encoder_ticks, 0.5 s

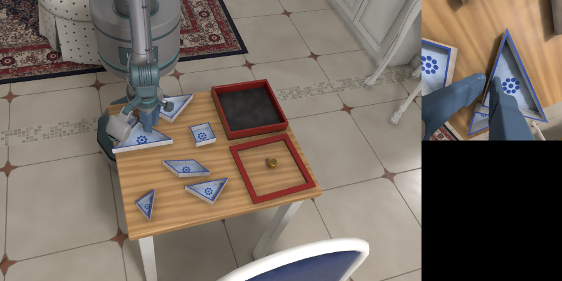R joints -3 42 119 0 19 131, 493 25 31, 0 0 -100, 80 -61 0, 13. Torso joints 183. Base. Camera 1236 44 1007, -56 15 -81, 13 99 9
2013,2529,3400,2046,2262,3533,13,183,0,0,2048

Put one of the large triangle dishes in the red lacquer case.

2011,2553,3396,2046,2241,3534,13,183,0,0,2048
